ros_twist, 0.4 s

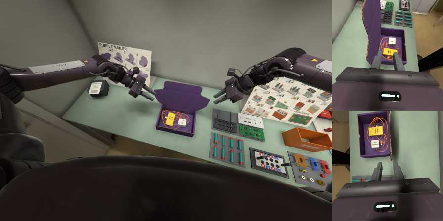R 507 -223 227, 5 49 -87, 99 -12 -2, 29. L 505 120 213, -10 -79 -60, -99 12 0, 30. Base. Head 6 58. Camera 123 8 698, 52 5 -85, 10 -100 0

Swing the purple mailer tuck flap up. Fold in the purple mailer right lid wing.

right_twist: {linear: {x: 0.038, y: 0.015, z: 0.017}, angular: {x: 0.00, y: 0.00, z: 0.00}}
right_gripper: {position: 0.029}
left_twist: {linear: {x: 0.138, y: 0.001, z: 0.109}, angular: {x: -1.40, y: 0.21, z: 0.02}}
left_gripper: {position: 0.030}
cmd_vel: {linear: {x: 0.000, y: 0.000}, angular: {z: 0.000}}
head: {pan: 0.00, tilt: 0.00}
